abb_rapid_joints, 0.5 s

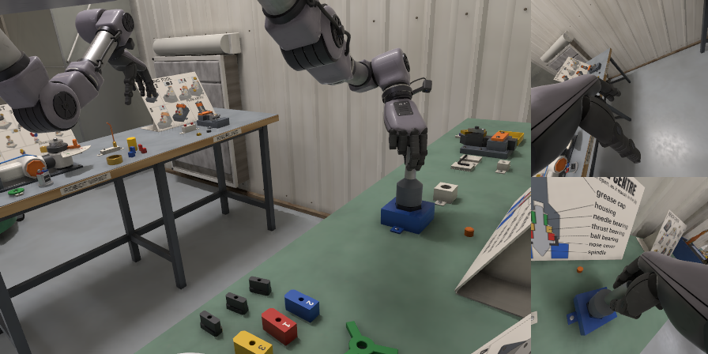R joints 44 15 30 -9 -107 148, 471 -491 147, 0 -1 -100, -95 -31 0, 19, tips 14 30 124, 22 64 126, 5 64 125, -12 43 56, -28 40 51. L joints 22 -5 102 -5 -87 -1, 573 245 294, 0 0 -100, -100 0 0, 96, tips 15 12 123, 26 -105 124, 5 -106 125, -16 -106 122, -40 -102 103. Torso joints 645. Base. Camera -405 -444 455, 88 30 -36, 29 -95 -8
T_ROB_R: MoveAbsJ [43.9,14.9,30.2,-8.6,-107.0,148.2], vmax, fine, tool0;
T_ROB_R: g_MoveTo 19.0;
T_ROB_R: Set_thumb [13.9,29.9,124.4];
T_ROB_R: Set_index [22.0,64.2,125.9];
T_ROB_R: Set_middle [5.0,63.6,125.3];
T_ROB_R: Set_ring [-11.8,43.3,55.6];
T_ROB_R: Set_little [-27.7,39.9,50.8];
T_ROB_L: MoveAbsJ [22.2,-4.8,102.0,-4.7,-87.1,-1.0], vmax, fine, tool0;
T_ROB_L: g_MoveTo 96.0;
T_ROB_L: Set_thumb [15.0,12.0,123.1];
T_ROB_L: Set_index [25.9,-105.4,124.4];
T_ROB_L: Set_middle [5.0,-106.2,125.3];
T_ROB_L: Set_ring [-16.1,-106.3,121.7];
T_ROB_L: Set_little [-39.7,-102.0,103.2];
Set_torso [644.8];
Set_base [0.0,0.0,0.0];

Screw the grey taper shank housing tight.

T_ROB_R: MoveAbsJ [44.0,14.9,29.9,-8.6,-106.8,148.1], vmax, fine, tool0;
T_ROB_R: g_MoveTo 31.6;
T_ROB_R: Set_thumb [14.5,23.9,124.4];
T_ROB_R: Set_index [22.6,70.2,125.5];
T_ROB_R: Set_middle [5.0,70.9,124.6];
T_ROB_R: Set_ring [-11.8,40.8,60.6];
T_ROB_R: Set_little [-27.2,38.4,54.8];
Set_base [-0.1,0.0,0.0];
